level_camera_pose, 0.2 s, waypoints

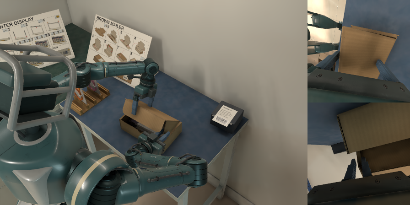R 4 1050 830, 60 23 76, -78 -3 63, 17. L -97 1020 957, -22 93 -30, 57 37 73, 110. Base. Camera 1158, -3 72 70, 100 4 0
R501762458560523576422497563017 L476755489478593470557537573110 B500500500

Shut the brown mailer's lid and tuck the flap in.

R498763454560523576422497563024 L476755490478593470556537574110
